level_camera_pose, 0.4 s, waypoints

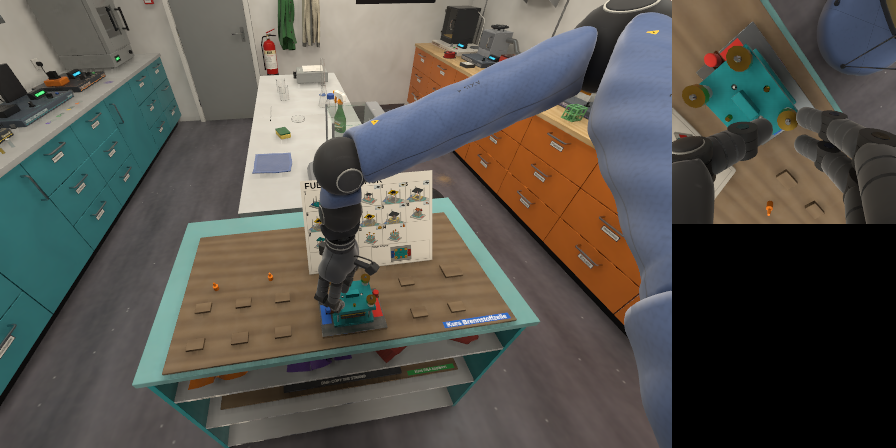R 8 590 398, 0 100 1, -53 1 -85, 22, tips 0 -23 176, 15 21 178, -15 22 178. Base. Head -4 42. Camera 753, 0 67 74, 100 0 0
R502648349500600501447501415022t500500500i500500500m500500500 B500500500 E500500

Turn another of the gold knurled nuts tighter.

R505647353500600502518502402023i500501500 E499500
